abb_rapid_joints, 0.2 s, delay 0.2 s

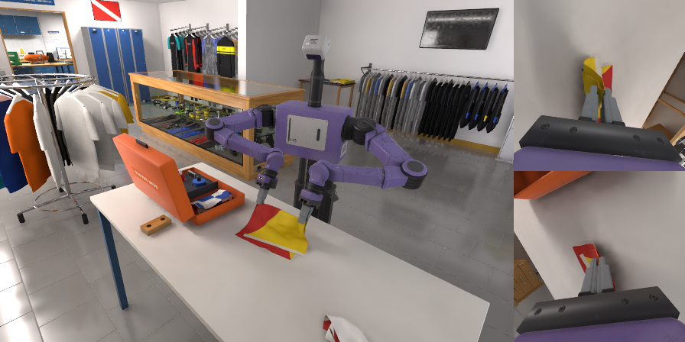R joints 83 37 71 131 -99 -106 59, 384 -95 109, 41 -11 -91, -88 23 -42, 3. L joints 58 56 102 130 -107 -91 -3, 446 138 125, 41 -11 -91, 88 -23 42, 12. Torso joints 826. Base. Camera 1385 456 776, -79 -45 -41, -51 86 2
T_ROB_R: MoveAbsJ [83.2,36.8,71.5,131.5,-98.8,-105.8,59.4], vmax, fine, tool0;
T_ROB_R: g_MoveTo 2.7;
T_ROB_L: MoveAbsJ [58.4,56.0,101.6,129.6,-107.3,-90.7,-3.2], vmax, fine, tool0;
T_ROB_L: g_MoveTo 11.6;
Set_torso [825.6];
Set_base [0.0,0.0,0.0];

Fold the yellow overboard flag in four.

T_ROB_R: MoveAbsJ [77.5,31.9,66.1,132.5,-104.6,-107.3,68.6], vmax, fine, tool0;
T_ROB_R: g_MoveTo 3.1;
T_ROB_L: MoveAbsJ [51.7,60.2,95.4,133.7,-118.9,-85.9,-0.8], vmax, fine, tool0;
T_ROB_L: g_MoveTo 6.8;
